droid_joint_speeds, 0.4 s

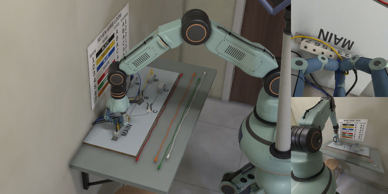R joints -18 46 80 -3 48 -63, 547 179 55, -1 0 -100, 13 99 0, 2, tips 0 -10 133, 7 3 132, -7 5 133. Torso joints 274. Base. Camera -10 1444 1254, 26 -75 -61, -94 -34 2

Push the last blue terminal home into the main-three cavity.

[0.01, -0.02, 0.05, 0.00, -0.03, -0.01, 0.95, 0.000, 0.000, 0.000, 0.000, 0.000, 0.000, 0.000, 0.000, 0.000, 0.000, 0.000, 0.000, 0.000]
